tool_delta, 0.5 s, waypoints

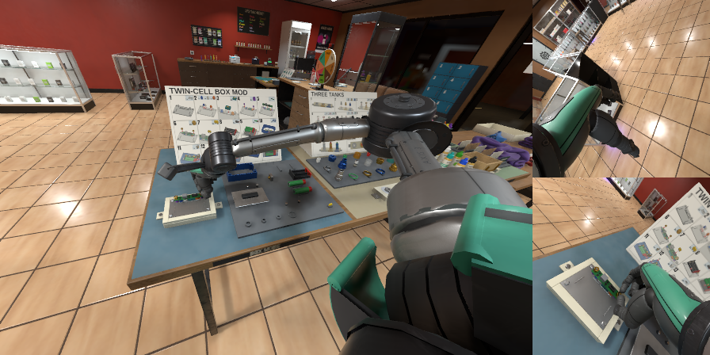R -156 363 398, -4 100 4, -61 -6 79, 0, tips 17 36 106, 19 56 108, 7 44 72, -10 41 65, -21 40 58. L -543 102 -3, 0 100 0, 95 0 -31, 96, tips 15 12 123, 21 -106 124, 4 -106 125, -13 -107 122, -28 -104 102. Base. Head -40 30. Camera 400, 5 58 81, 100 -9 0

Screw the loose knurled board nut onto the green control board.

R501499502500500500501t491499500i509501500m500500499r500500500l500500500 L500499500 B500500500
